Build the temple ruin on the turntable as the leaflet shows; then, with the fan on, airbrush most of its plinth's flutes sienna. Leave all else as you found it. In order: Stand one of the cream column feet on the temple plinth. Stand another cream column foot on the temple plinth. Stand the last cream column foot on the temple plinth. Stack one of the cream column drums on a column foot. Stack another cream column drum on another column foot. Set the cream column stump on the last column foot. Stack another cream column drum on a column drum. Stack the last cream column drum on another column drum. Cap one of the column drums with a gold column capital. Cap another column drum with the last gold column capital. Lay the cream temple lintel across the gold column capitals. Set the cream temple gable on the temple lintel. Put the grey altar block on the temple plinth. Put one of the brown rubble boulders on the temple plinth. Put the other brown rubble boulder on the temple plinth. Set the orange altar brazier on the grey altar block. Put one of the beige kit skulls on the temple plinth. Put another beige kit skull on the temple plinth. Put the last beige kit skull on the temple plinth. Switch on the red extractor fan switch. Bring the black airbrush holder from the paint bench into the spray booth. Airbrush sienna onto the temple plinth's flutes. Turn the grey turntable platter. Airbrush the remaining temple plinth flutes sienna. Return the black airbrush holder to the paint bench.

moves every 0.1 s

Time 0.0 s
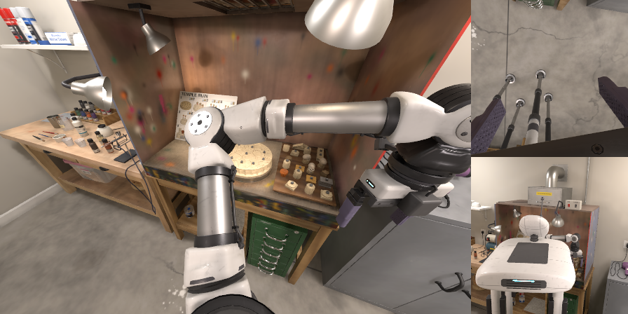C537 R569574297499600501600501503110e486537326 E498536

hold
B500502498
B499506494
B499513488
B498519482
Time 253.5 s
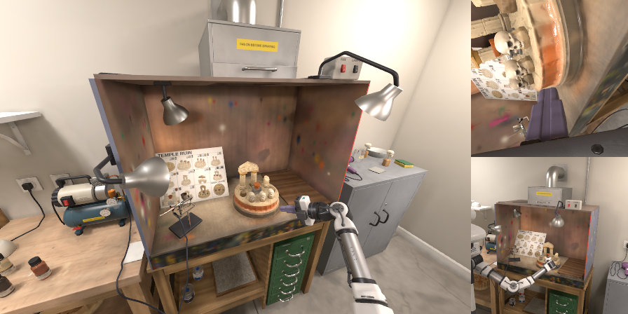C523 R553621394429540557531592475000e572625277 E500523

hold
hold
hold
hold
hold
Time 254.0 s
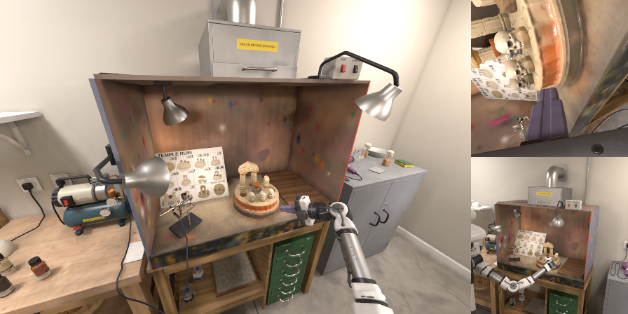C523 R553621394429540557531592475000e572625277 E500523

hold
hold
hold
hold
hold
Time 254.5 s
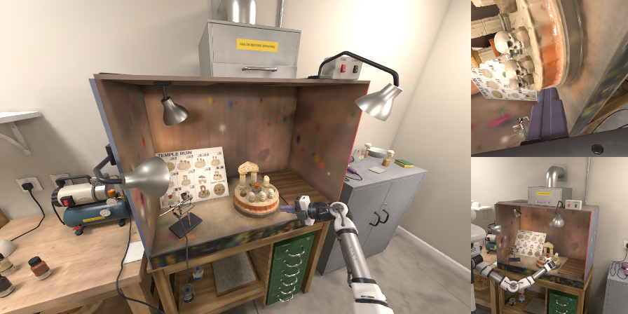C523 R553621394429540557531592475000e572625277 E500523

hold
hold
hold
hold
hold
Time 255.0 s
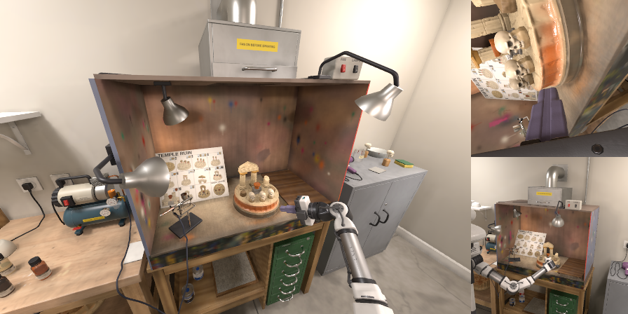C523 R553621394429540557531592475000e572625277 E500523

hold
hold
hold
hold
hold
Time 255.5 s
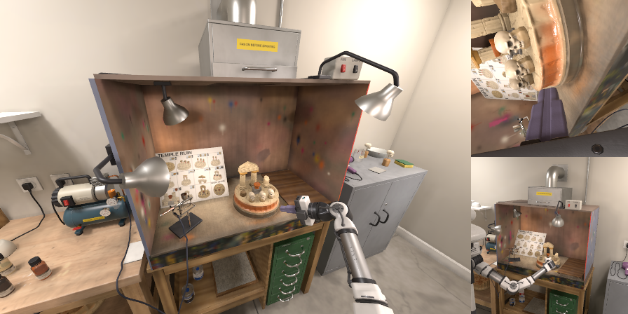C523 R553621394429540557531592475000e572625277 E500523

hold
hold
R504507509495501496500
R509515518490502492500
R513522526486503489500
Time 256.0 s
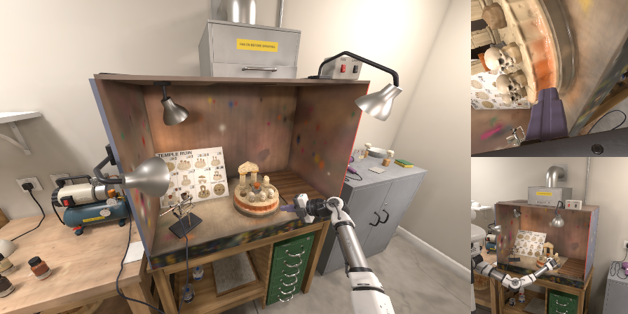C523 R555625399433551554538586465000e573620281 E500523

R515527531483504488500
R516528533482505486500
R517526531483505486500
R512520524487505488500
R505514515491504491500
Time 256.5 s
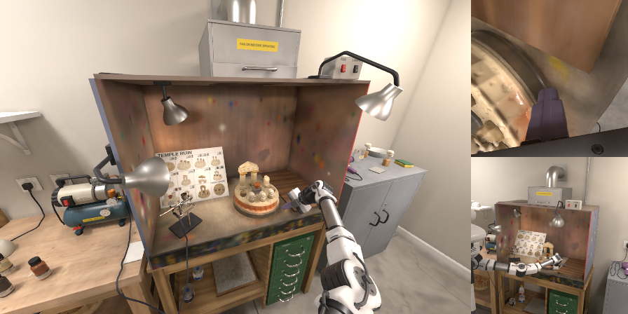C523 R562638414451577540550563440000e564601304 E500523

R497507506496503494500
R490502499499503497500
R487501494501504498500
R486501492502504498500
R485500488502504497500
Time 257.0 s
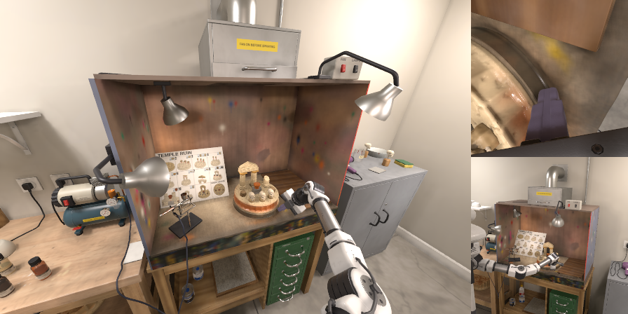C523 R557639412458580542549559436000e567603300 E500523

R482500484502505497500
R477499482503505497500
R473499481503506496500
R469499482503506496500
R466500484503507495500
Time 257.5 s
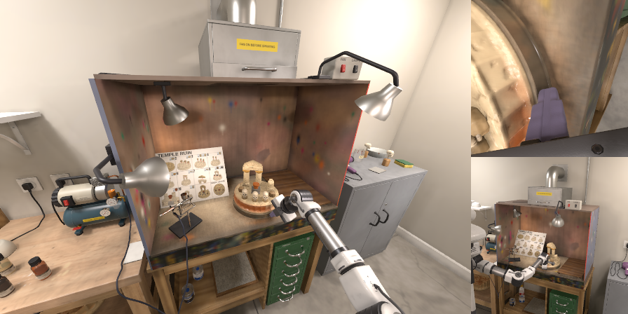C523 R543639402471581550547558433000e575609286 E500523

R464500488503508495500
R463500492502508494500
R463500497502508494500
R463500501501508493500e491497518
R464500506501508493500
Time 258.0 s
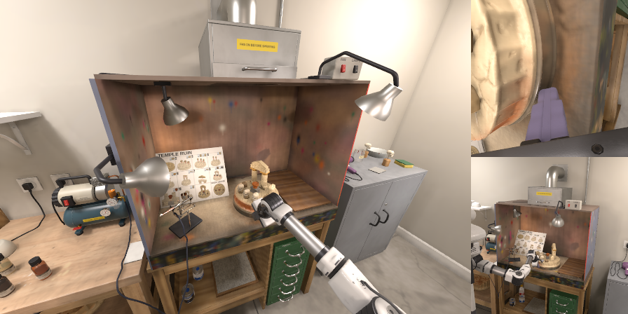C523 R524640399490582556542555428000e574608287 E500523

R464500511501508493500
R466500515500509493500
R468500519499509493500
R471500523499509493500
R474500527498509493500
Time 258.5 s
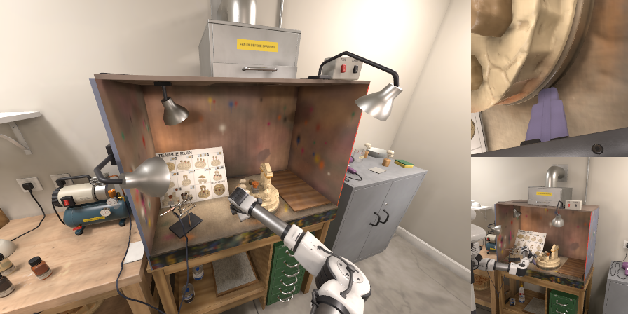C523 R506640408509583555536548420000e562602306 E500523

R478499530498509493500
R482499532498508494500
R484497533498508494500
R485495533498507495500
R483496526498506496500
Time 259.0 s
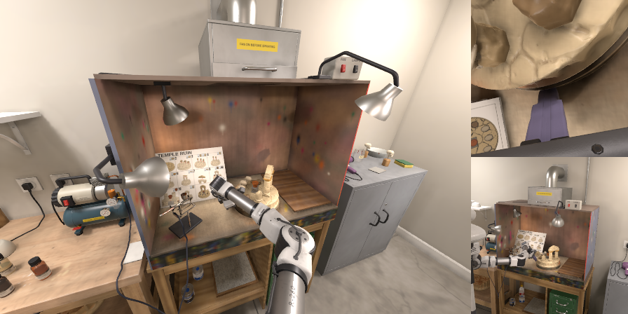C523 R495638424525584548529541414000e539595324 E500523

R481496516499504498536
R482494502502500504500
R484491488505495511500e520512490
R482487473508491518500e541520478
R476483463510489523500e548526469
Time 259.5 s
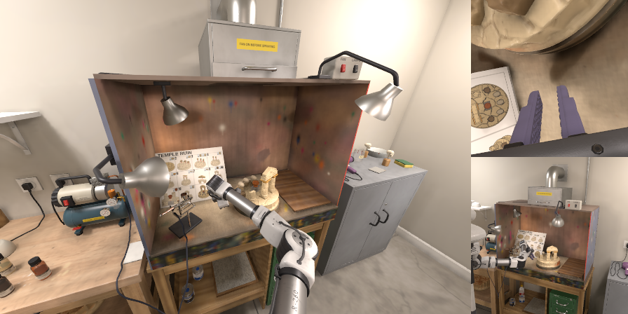C523 R484633418506582556526553419026e540597323 E500523

R472479458511488526500e544534464
R469477457512487527500e535538463
R466476459512486528500
R464475462512486528500
R462474464512487528500
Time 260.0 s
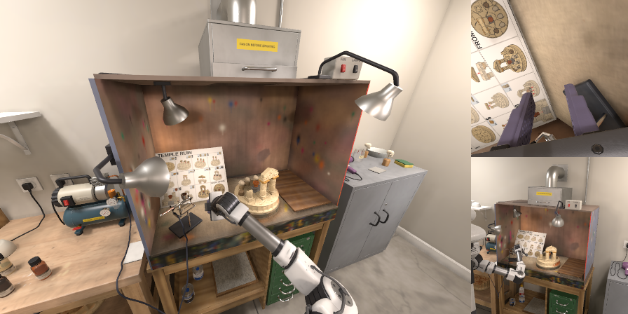C523 R467620396454557568510579440036e557618304 E500523

R462472465512487527500
R462472466512487527500
R464474469511487525500
R472480476509490520500
R482486484506494514500
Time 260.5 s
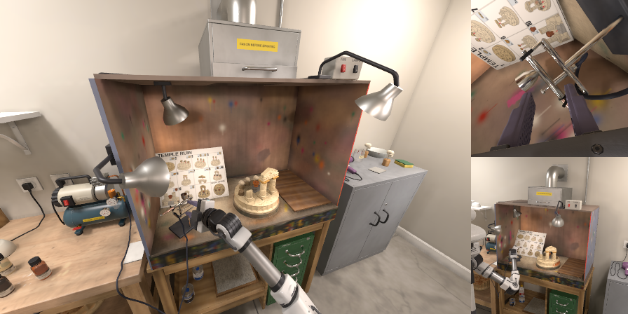C523 R449607381424518563484588456036e553638290 E500523

R491493492503496507500
R497498498
hold
hold
hold
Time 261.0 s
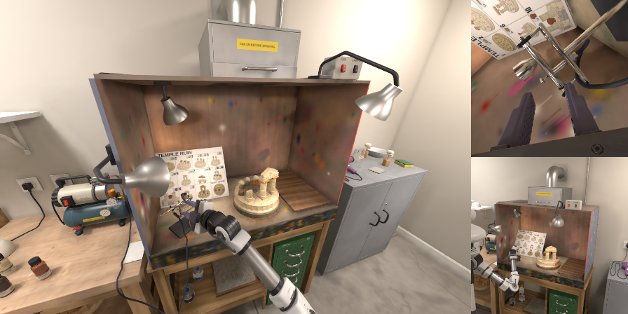C523 R448606379422514561482588457036e552640289 E500523

hold
hold
hold
hold
hold
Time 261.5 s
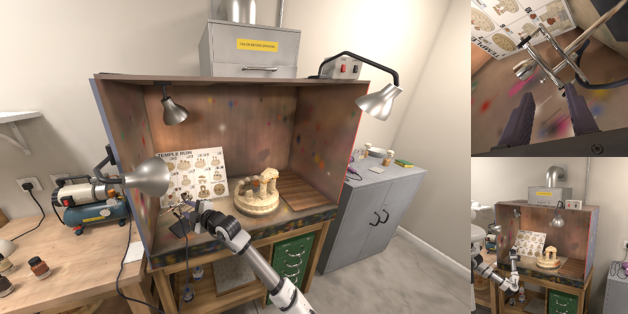C523 R448606379422514561482588457036e552640289 E500523

hold
hold
hold
hold
hold
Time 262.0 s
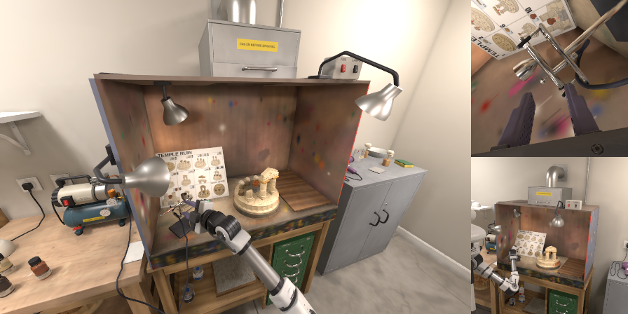C523 R448606379422514561482588457036e552640289 E500523

hold
hold
hold
hold
hold
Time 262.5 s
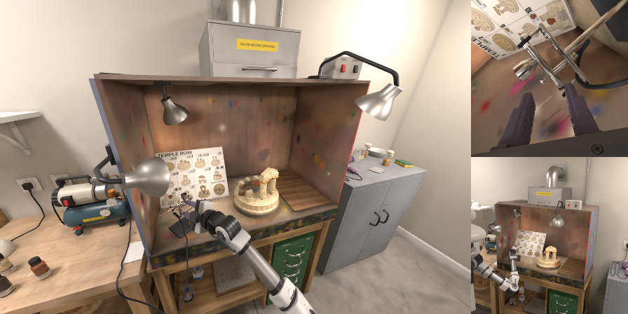C523 R448606379422514561482588457036e552640289 E500523

hold
hold
hold
hold
hold
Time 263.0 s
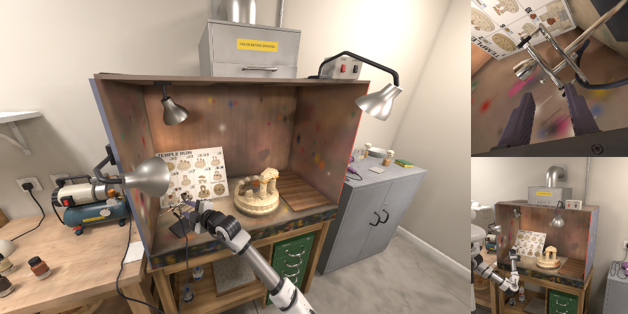C523 R448606379422514561482588457036e552640289 E500523

hold
hold
hold
hold
hold
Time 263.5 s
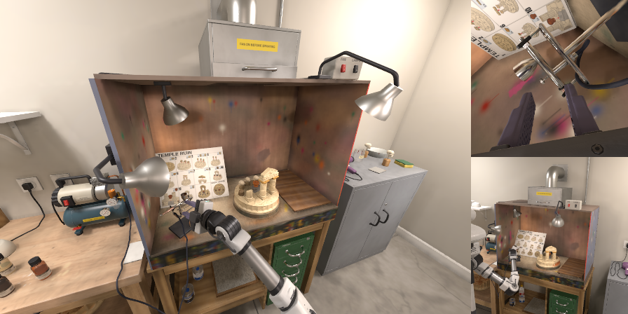C523 R448606379422514561482588457036e552640289 E500523

hold
hold
hold
hold
hold
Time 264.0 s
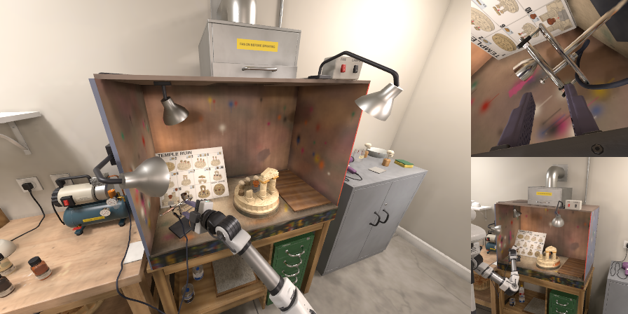C523 R448606379422514561482588457036e552640289 E500523

hold
hold
hold
hold
hold
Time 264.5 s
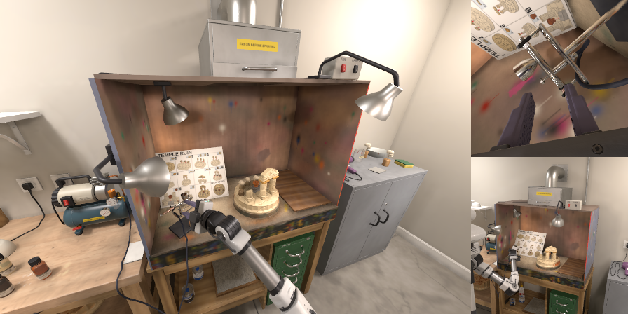C523 R448606379422514561482588457036e552640289 E500523

hold
hold
hold
hold
R499501501
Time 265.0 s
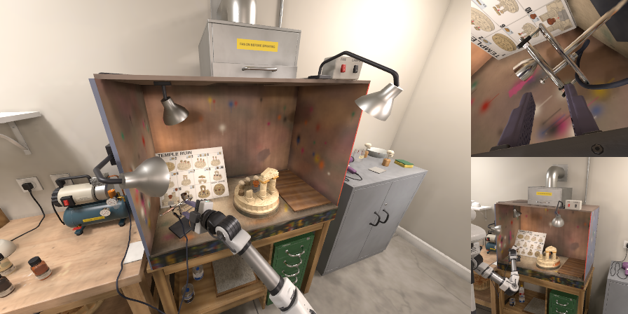C523 R448606379422514561482588457036e552640289 E500523

R493502504
R487503508
R484503510
R484504511
R485503510
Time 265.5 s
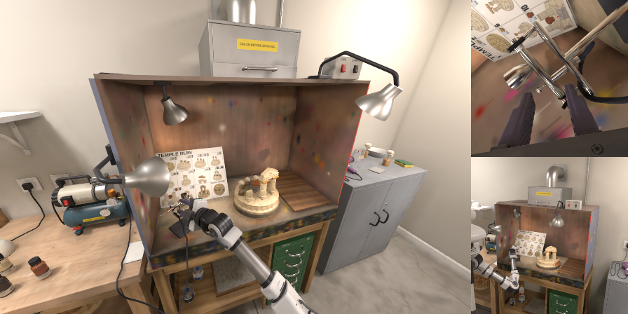C523 R441608384422514561482588457036e548640294 E500523

R488502510501501501500
R489502509
R489502508501500501500
R491501506503500503500
R494501504504500505500
